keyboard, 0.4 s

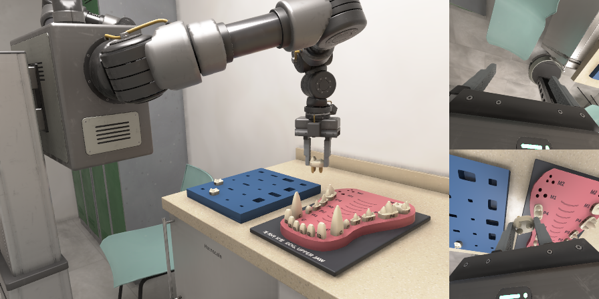R 240 268 938, 0 100 0, 88 0 -47, 39. L -360 132 1416, 0 100 0, 65 0 -76, 110. Base. Camera 400, -1 23 97, 100 5 0

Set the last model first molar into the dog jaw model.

R> d39 f9 w1 e16 x39
